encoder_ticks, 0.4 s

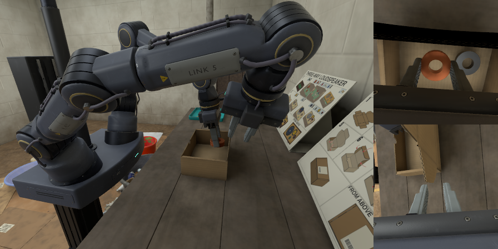R joints 6 56 27 27 -13 110 -76, 603 -178 1045, -20 47 -86, 97 -1 -22, 26. L joints -51 49 -40 84 8 51 15, 538 22 928, 21 0 -98, -2 -100 0, 48. Torso joints 460. Base. Camera 582 -580 1219, -23 90 -36, 97 24 -3
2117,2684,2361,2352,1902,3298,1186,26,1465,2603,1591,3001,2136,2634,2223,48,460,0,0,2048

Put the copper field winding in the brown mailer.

2117,2684,2361,2354,1902,3297,1186,26,1492,2644,1615,3036,2150,2552,2217,40,460,0,0,2048
